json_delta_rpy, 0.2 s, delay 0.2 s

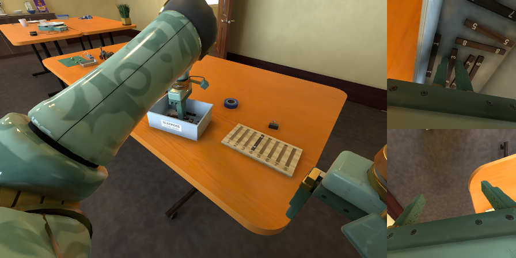R 438 -2 887, 0 -1 -100, 0 100 -1, 110. L 583 519 760, 0 0 -100, -87 -48 0, 16. Camera 241 64 1147, 52 58 -63, 75 -66 0

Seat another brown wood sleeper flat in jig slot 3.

{"left": {"position": {"x": -0.4, "y": 0.0, "z": -1.4}, "rotation": {"roll": 0.0, "pitch": 0.0, "yaw": 0.5}, "grip": 0.07}}
